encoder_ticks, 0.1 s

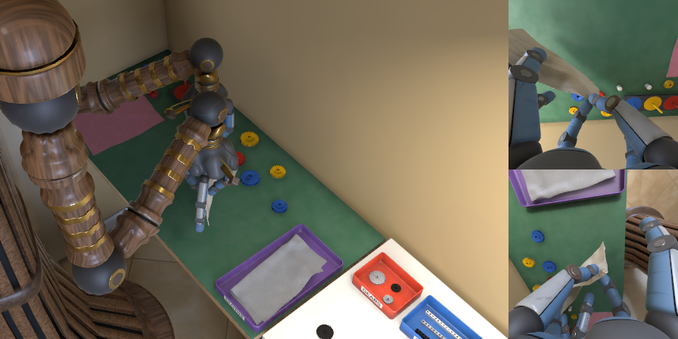R joints -75 -9 45 122 6 -115 -110, 429 -73 960, 0 -1 -100, -81 59 -1, 0, tips 0 2 176, 115 0 177, 1 21 176, -116 0 177. L joints -10 0 -8 115 0 -115 -15, 490 104 959, -1 0 -100, -83 55 0, 0, tips 0 1 178, 116 0 177, -1 -16 176, -116 0 177. Torso joints 575. Base. Camera 47 -1104 2297, 29 59 -75, 91 -41 3
1190,1948,2555,3430,2119,739,798,0,0,2,176,115,0,177,1,21,176,-116,0,177,1931,2045,1955,3360,2048,737,1878,0,0,1,178,116,0,177,-1,-16,176,-116,0,177,575,0,0,2048

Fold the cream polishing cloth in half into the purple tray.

1111,1925,2629,3438,2148,739,845,0,0,8,171,116,0,177,0,8,170,-116,0,177,1923,2059,1947,3348,2049,737,1866,0,0,-9,171,116,0,177,0,-3,169,-116,0,176,575,0,0,2048
